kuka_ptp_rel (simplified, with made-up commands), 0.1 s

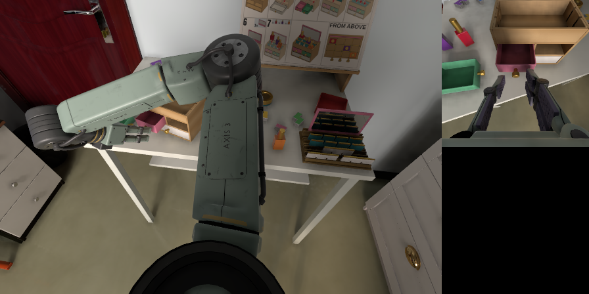R joints 20 107 -99 117 -113 104 130, 715 164 72, 58 -41 -71, -58 -82 0, 40. Torso joints 618. Base. Camera 232 -12 542, 63 -10 -77, -16 -99 0

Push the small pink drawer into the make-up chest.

PTP_REL {A1 0.66, A2 0.11, A3 -0.09, A4 -0.33, A5 -0.30, A6 -0.62, A7 -0.80}
